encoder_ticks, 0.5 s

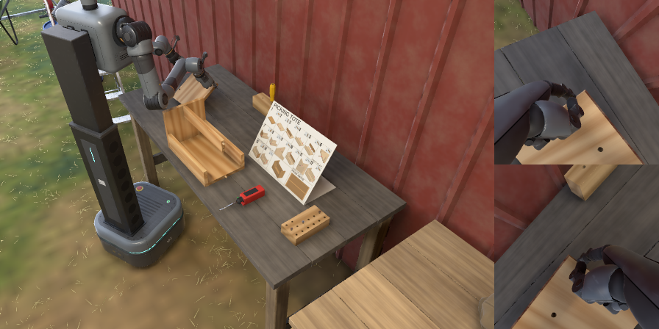R joints -10 14 -17 109 6 -63 125, 528 -203 936, 56 64 -52, 15 -70 -70, 0, tips 35 77 94, 30 114 119, 6 41 65, -13 37 59. L joints 38 28 -64 85 43 -47 126, 581 -59 936, -3 -86 -51, -57 -41 71, 0, tips 35 -77 95, 30 -114 119, 6 -40 65, -13 -37 59. Torso joints 836. Base. Camera -1083 -1436 2048, 65 39 -66, 50 -86 -1
1934,2207,1859,3288,2119,1334,3470,0,35,77,94,30,114,119,6,41,65,-13,37,59,2481,2363,1324,3014,2534,1517,3483,0,35,-77,95,30,-114,119,6,-40,65,-13,-37,59,836,0,0,2048

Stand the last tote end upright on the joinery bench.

1775,2201,1787,3474,1986,1363,3495,0,35,77,95,28,94,125,6,40,65,-13,37,59,2353,2496,1353,3281,2384,1515,3566,0,35,-77,94,28,-93,125,6,-40,65,-13,-37,60,836,0,0,2048
